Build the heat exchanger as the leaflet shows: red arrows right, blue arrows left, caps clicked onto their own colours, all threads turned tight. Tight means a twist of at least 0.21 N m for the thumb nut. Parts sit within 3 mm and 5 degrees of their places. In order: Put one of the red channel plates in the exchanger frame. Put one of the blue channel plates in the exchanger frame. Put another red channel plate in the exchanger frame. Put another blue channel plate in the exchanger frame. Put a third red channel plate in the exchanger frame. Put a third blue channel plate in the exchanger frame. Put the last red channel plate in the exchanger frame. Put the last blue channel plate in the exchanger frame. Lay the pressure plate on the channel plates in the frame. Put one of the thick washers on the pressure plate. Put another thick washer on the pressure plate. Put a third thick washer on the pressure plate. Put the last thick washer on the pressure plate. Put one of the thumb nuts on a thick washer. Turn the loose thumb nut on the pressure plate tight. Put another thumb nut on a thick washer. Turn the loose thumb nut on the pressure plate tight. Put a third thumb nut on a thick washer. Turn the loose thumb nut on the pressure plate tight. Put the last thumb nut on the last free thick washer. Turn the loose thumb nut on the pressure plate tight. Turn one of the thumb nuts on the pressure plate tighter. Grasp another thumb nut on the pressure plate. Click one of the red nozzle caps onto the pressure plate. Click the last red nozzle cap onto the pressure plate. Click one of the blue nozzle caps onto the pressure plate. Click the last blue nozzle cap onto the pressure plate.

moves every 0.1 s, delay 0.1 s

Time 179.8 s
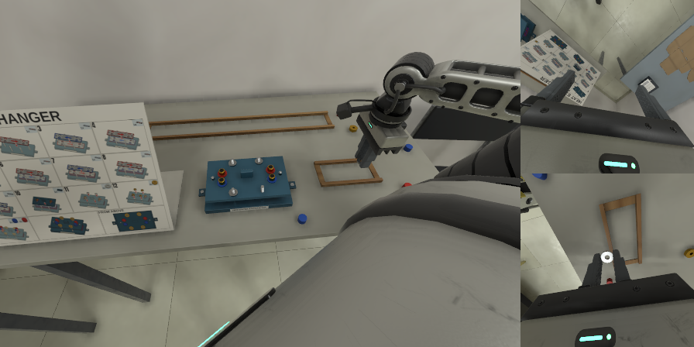C552 R554600339501600500491500600021e608533292 L366496253500600500419500441110e398472197 E464552

R434501484
R434500484
R435500485e448486556
R436501485500500501500e442485551
R440502486e440489542
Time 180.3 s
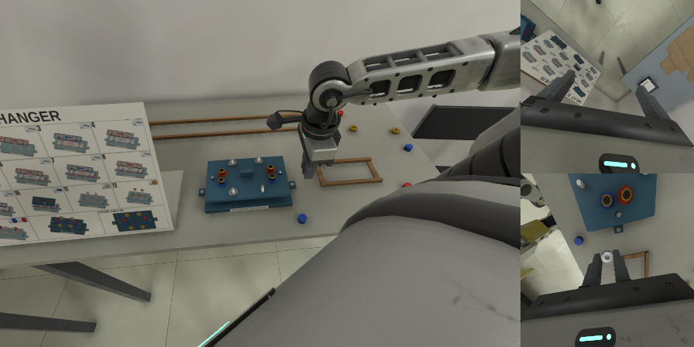C552 R519600330501600500490500600021e588527322 L366496253500600500419500441110e398472197 E464552

R451504489e447493530
R464506492
R480507496
R492506499
R498503500
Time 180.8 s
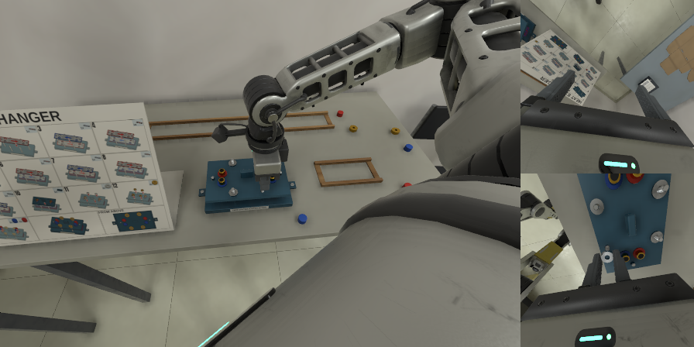C552 R497603325501600500490500600021e563524337 L366496253500600500419500441110e398472197 E464552

hold
hold
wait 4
R500501500
R500503500
R500506501
